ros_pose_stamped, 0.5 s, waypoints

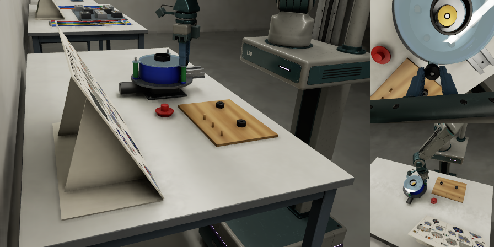R 436 -47 133, -1 0 -100, -67 -75 0, 26. Base. Camera 897 981 431, -38 -82 -42, -92 40 4
pose: {position: {x: 0.4357, y: -0.0469, z: 0.1334}, orientation: {x: -0.934, y: 0.357, z: 0.004, w: 0.000}}
gripper: {position: 0.0258}
base: {forward: 0.0000, left: 0.0000, turn_left: 0.000}

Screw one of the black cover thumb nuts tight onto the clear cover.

pose: {position: {x: 0.4367, y: -0.0467, z: 0.1344}, orientation: {x: -0.945, y: 0.327, z: 0.003, w: -0.004}}
gripper: {position: 0.0408}
base: {forward: -0.0001, left: 0.0000, turn_left: 0.000}
